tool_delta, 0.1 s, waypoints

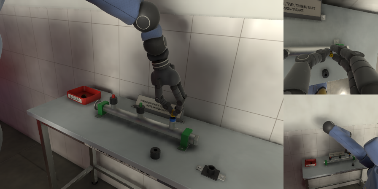R 137 359 704, 33 94 5, 79 -25 -56, 1, tips 0 -13 177, 15 7 177, -15 14 179. Base. Camera 1293, 1 40 92, 100 -4 0

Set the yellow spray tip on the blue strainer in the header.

R499498505500500500499t500505498i500500500m500493498 B500500500
